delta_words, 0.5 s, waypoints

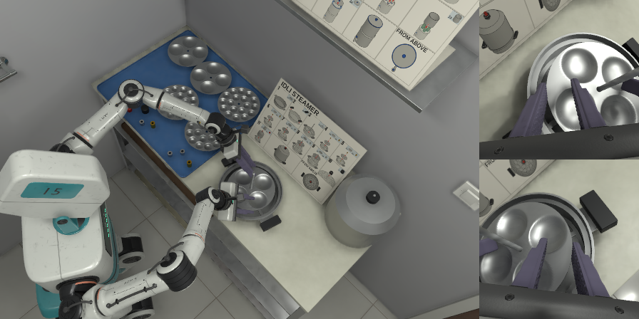R 130 1477 589, 59 77 23, -7 33 -94, 39. L 139 1478 736, 56 78 -29, -4 -32 -94, 38. Base. Camera 2394, 5 88 46, 100 -6 0

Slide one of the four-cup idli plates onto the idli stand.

R left 3 down 20 near 1 tipaway 1 ccw 1 close 1 L down 19 tipnear 1 close 1 B500500500
